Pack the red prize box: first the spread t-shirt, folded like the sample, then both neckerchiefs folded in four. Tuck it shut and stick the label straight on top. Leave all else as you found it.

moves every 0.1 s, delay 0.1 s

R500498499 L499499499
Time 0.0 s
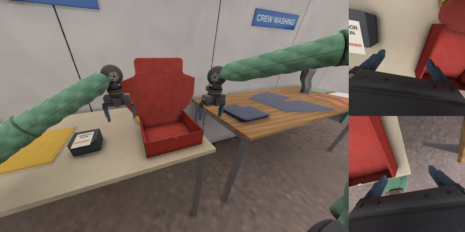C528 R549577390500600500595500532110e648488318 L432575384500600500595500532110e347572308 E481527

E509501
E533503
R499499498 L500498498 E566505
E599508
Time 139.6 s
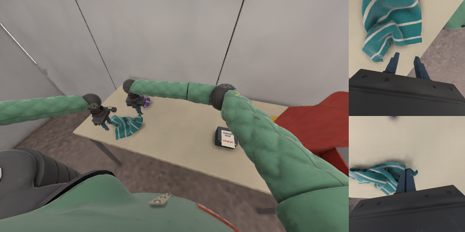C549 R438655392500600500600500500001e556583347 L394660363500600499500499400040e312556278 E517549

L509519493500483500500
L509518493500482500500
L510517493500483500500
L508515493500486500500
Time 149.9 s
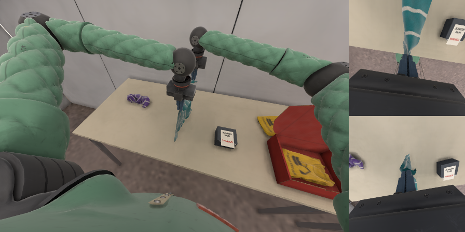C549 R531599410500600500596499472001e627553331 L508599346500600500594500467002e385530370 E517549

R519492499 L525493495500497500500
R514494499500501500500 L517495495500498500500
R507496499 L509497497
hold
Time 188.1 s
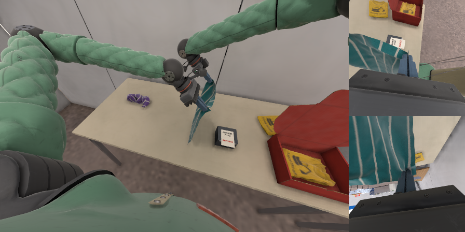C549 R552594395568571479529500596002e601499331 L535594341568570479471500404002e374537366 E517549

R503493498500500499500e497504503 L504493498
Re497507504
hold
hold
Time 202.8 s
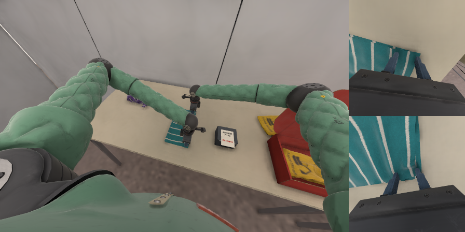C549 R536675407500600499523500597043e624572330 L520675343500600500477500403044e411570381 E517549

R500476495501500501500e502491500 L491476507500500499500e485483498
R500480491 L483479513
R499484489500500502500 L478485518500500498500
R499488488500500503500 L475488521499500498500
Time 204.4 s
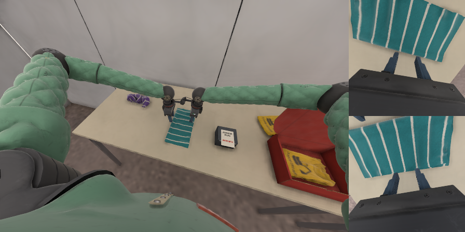C549 R529660379489599503523500597043e641565321 L495660382511599497477499403044e374555367 E517549

R499499492 L500499505
R501499497
hold
hold
R500503499 L502502499
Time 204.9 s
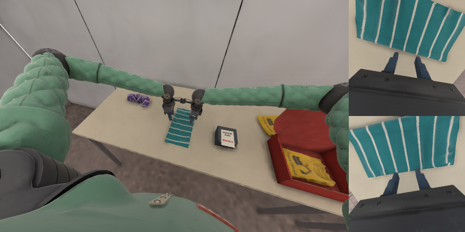C549 R529660377489599503523500597043e642565320 L495660385511599497477500403044e374556367 E517549

R500508498500501500500 L503507499500501499500e510504505
R501514498500502500500 L505514499500502499500
R501518498500503500500 L507518499500502500500
R501521497500503500500 L507521499500503500500
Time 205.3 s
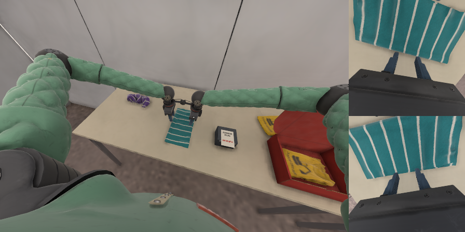C549 R529664377489599503524500597043e641567321 L496664385512599497476500403044e376557368 E517549

R500520498501502500500 L506519499501503500500
R500521497 L504520498
R500520497500501500500 L503519499
R500514499e494511502 L502515499500501500500e511509506
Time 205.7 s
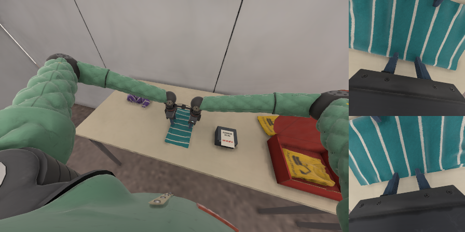C549 R528673376489599503527500596043e640574320 L499672385512599497472500404044e380562370 E517549

R500510499e496507502 L501510499
hold
R501501498
hold
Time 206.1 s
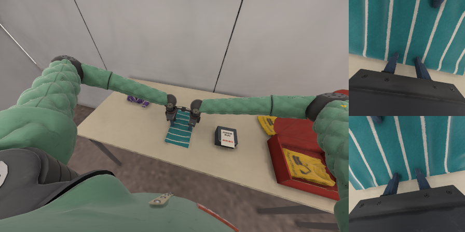C549 R529678376489599503528500596043e639576321 L499678385512599497471500404044e382564371 E517549

L500502499
R501501498500500500497 L500501499500499500497
hold
L500501498500500500497
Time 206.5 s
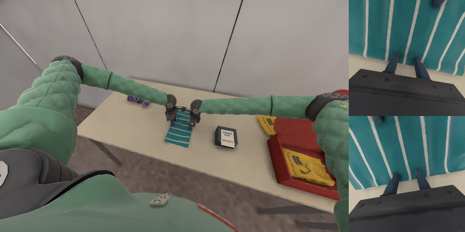C549 R529678376489599503528500596043e639576321 L499678386512599497472500404041e382564371 E517549

R501501499500500500497
L500502499500500501497
R500501498500500500497
L500501498500500500497
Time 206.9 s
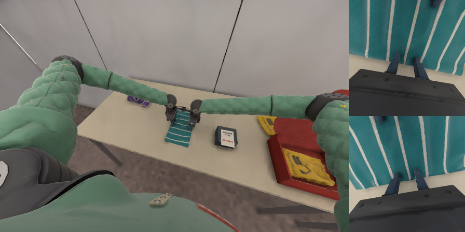C549 R529678377489599503528500596038e639576321 L499678386512599497472500404035e383564371 E517549

R501501499500500501497
L500501498500500500497
R501501498500500500497
L500501499500500500497
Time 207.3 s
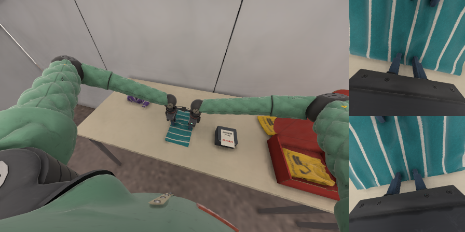C549 R529678377489599503528500596029e639576321 L499678385512599497472500404030e382564371 E517549

R500501498500500500497
L500501498500500500497
R500501498500500500497
L500501498500500500497
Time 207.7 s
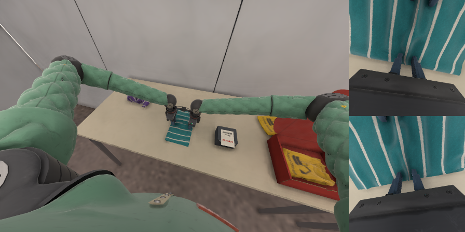C549 R529678376489599503528500596024e639576321 L499678385512599497472500404025e382564371 E517549

R501501499500500500497
L500502499500500501497
R501501498500500500497
L500501498500500500497
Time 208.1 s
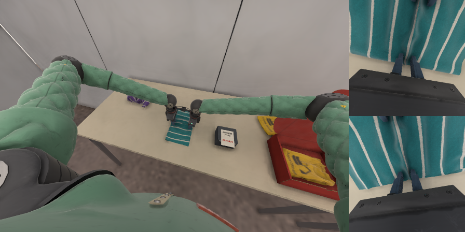C549 R529678377489599503528500596021e639576321 L499678386512599497471500404020e383564371 E517549

R500501498500500500497
L500501498500499500497
R501501499500500500497
L500501498500500500497
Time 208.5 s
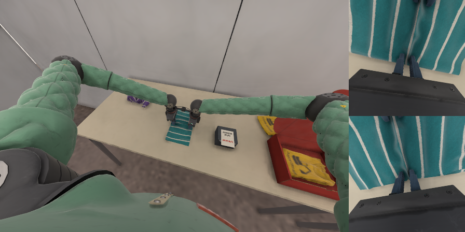C549 R529678376489599503528500596013e639576321 L499678386512599497472500404015e382564371 E517549

R501501498500500501497
L500501498499500500497
R501501498500500500497
hold
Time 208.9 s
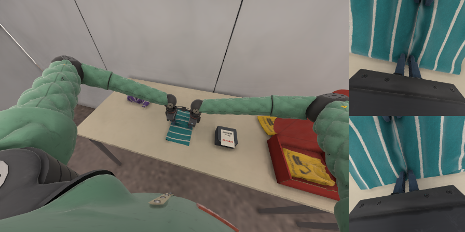C549 R529678376488599503528500596005e639576321 L499678386512599496472500404011e382564371 E517549

R500501498500500500497
hold
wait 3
R501501498500500500508
hold
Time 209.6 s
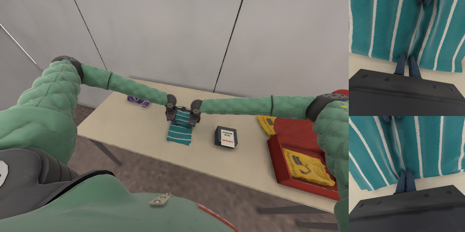C549 R528678376488599503528500596002e639576321 L499678385512599496472500404011e382564371 E517549

hold
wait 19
R501501498500500499504 L499502498500500501497
L499502498500500501497
R501501499500500500500 L500501498500500500504
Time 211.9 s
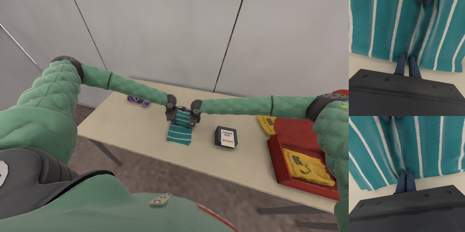C549 R529678376489599504528500596003e639576321 L499678386512599497472500404011e382564371 E517549

L500501498500500500504
R501501498
L499502499500500500504
hold
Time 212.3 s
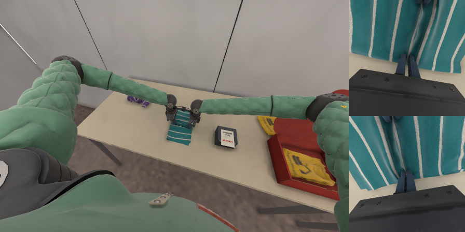C549 R529678376489599504528500596002e639576321 L499678385512599497472500404008e382564371 E517549

hold
L499502498500500501500
hold
hold
R501497498 L500497499
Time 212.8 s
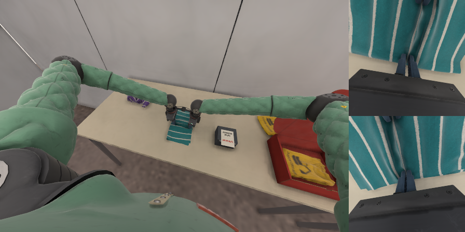C549 R528678376488599504528500596002e639576321 L499678385512599497472500404008e382564371 E517549

R501492498 L499493499
R500485499 L499486499500500500504
R500480499 L501480498500500500504
R500477498e500489502 L501477498
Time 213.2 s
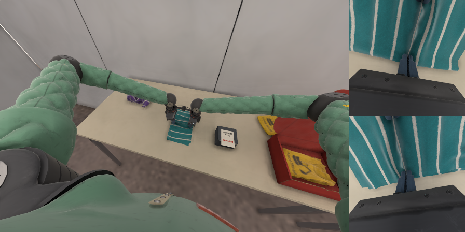C549 R528675376489599503528500596002e640574320 L499675385512599496472500404003e381563370 E517549

R501477498e500488502 L500478498500500500504
R501477499 L500477499
R501479499 L501478499e503489502
R501479499 L501479498e504491502
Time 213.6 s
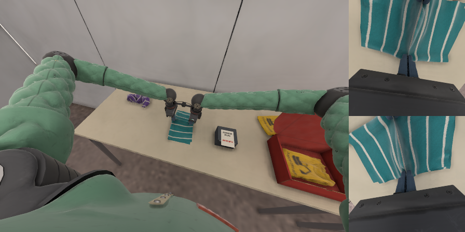C549 R529667376489599504528500596002e641569320 L499667385512599497472500404002e379559369 E517549

R501479499 L501479499
R500483499 L500483499
R500488499 L500488498
R500493499
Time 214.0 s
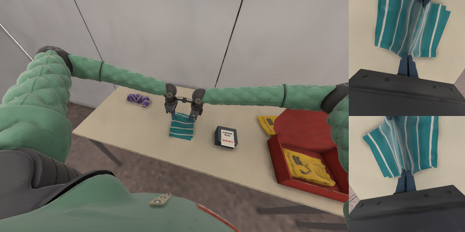C549 R529657376489599503528500596002e642564320 L499658385512599496472500404002e377554369 E517549

L501497499
hold
hold
hold
hold
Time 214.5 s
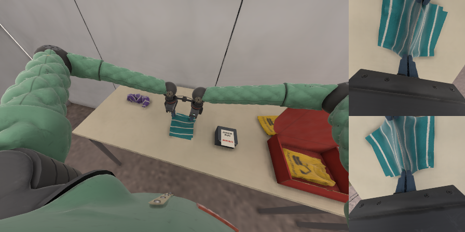C549 R528656376489599503528500596002e642563320 L499656385512599496472500404002e377553369 E517549

hold
R501494499 L500494499
R501489499 L500489499
R500484499 L501484499
R500480498e498492502 L501480498
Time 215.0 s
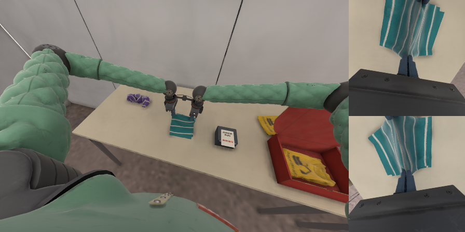C549 R529653376489599504528500596002e643562319 L499653385512599496472500404002e376553368 E517549

R500475498e500488501 L501475498
R500472498e501488500 L500473499
R500471498e501488500 L500471498
R501472498e499488501 L501471497501500500500
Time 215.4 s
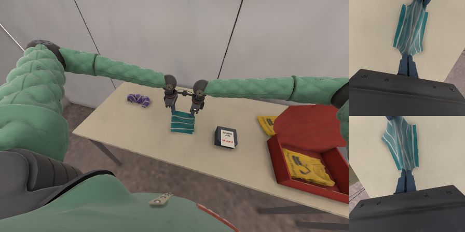C549 R528643376489599504528500596002e644557319 L499644385512599496472500404002e375549367 E517549

R501472496501500499500 L500472496502500500500
R499472494503500499500 L500472494503500500500
R499473493504500499500 L500473492503500499500
R500472492504500499500 L500472492503500499500e497489497
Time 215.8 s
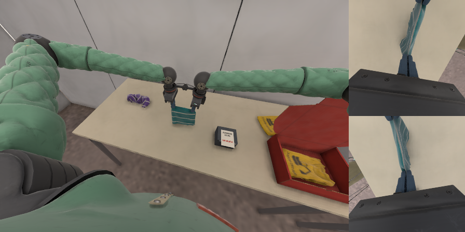C549 R528631374490599507528497596002e645550318 L499632383513599500472503404002e372543365 E517549

R500472491503501499500e500485498 L499472492504500499500e498488497
R499472491503501499500 L499472493504500499500e496490496
R498472493504500499500 L500472493503501499500e497491497
R499473493504500499500 L500473492503501499500
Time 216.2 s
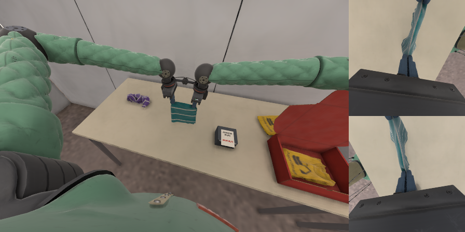C549 R528620372491599511529492595002e646541317 L498621381514599505472509404002e368537363 E517549

R500476493503500499500 L500476493503500500500
R500479493502500499500 L500479494503500500500
R500483495502500499500 L500483495502500499500
R500487496 L500488496502500499500
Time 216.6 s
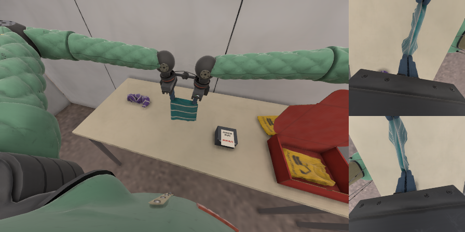C549 R527609369493598516529486595002e647535316 L498610378515598510471514405002e366533361 E517549

R500493497501500500500 L500493497
hold
hold
hold
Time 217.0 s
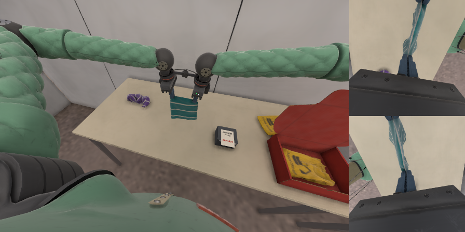C549 R527607369493598517529485595002e647534315 L498608378516598511471515405002e365533360 E517549

hold
hold
hold
hold
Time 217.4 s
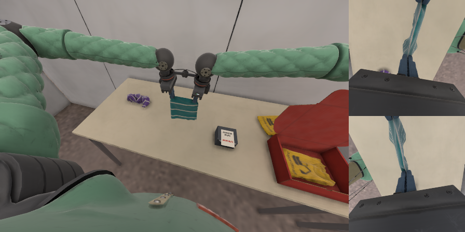C549 R527607369493598517529485595002e647534315 L498608378516598511471515405002e365533360 E517549

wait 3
B500499500
B499494500
B498486500
B498478501
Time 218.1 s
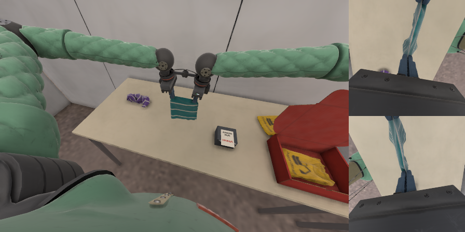C549 R527607369494598517529485595002e648534315 L498608378516598511471515405002e366533359 E517549

B497471501
B496465500
B495458500
B494453501
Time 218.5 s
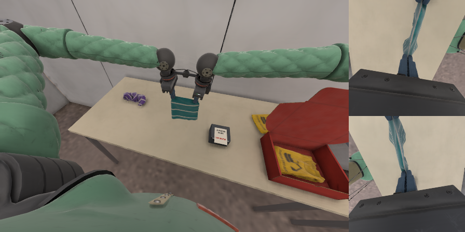C549 R528607368493598517529485595002e649534314 L499608377516598511471515405002e367532360 E517549

B494447501
B493442500
B493439500
B492436501
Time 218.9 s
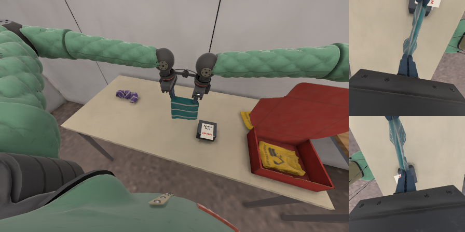C549 R528607368493598517529485595002e651534313 L498608378516598511471515405002e369533358 E517549

B492435501
B492433500
B492433500
B492433501
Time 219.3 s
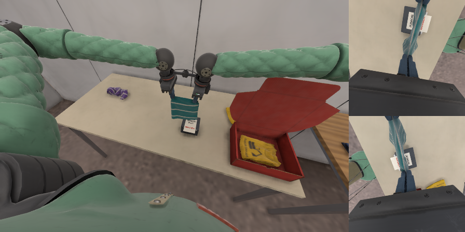C549 R527607369493598517529485595002e647534315 L498607378516598511471515405002e365533360 E517549

B493435501
B493437500
B493441500
B493444501
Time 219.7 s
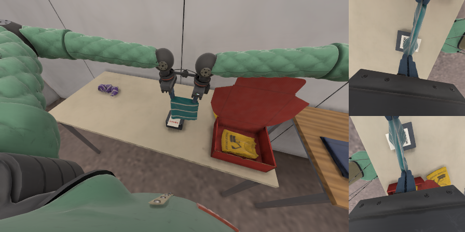C549 R527607369493598517529485595002e650534314 L498608378516598511471515405002e368533359 E517549

B494448501
B495453500
B495458500
B496466501
